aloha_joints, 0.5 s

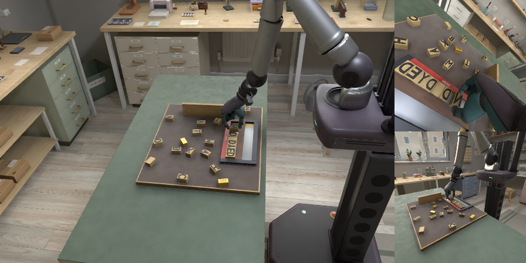R joints 15 44 -4 124 -37 -20 20, 440 -87 65, -14 0 -99, 99 1 -14, 18, tips 15 23 124, 15 69 126, 7 45 63, -10 42 56, -22 42 51. Torso joints 779. Base. Camera 336 1000 901, 18 -77 -62, -98 -18 -7
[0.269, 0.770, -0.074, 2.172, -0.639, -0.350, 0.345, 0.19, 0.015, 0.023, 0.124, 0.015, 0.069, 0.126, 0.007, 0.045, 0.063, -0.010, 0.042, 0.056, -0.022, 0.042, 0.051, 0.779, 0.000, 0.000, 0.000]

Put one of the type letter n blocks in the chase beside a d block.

[0.260, 0.775, -0.077, 2.169, -0.630, -0.352, 0.343, 0.04, 0.016, 0.038, 0.121, 0.017, 0.055, 0.122, 0.007, 0.045, 0.063, -0.010, 0.043, 0.056, -0.022, 0.042, 0.051, 0.779, 0.000, 0.000, 0.000]
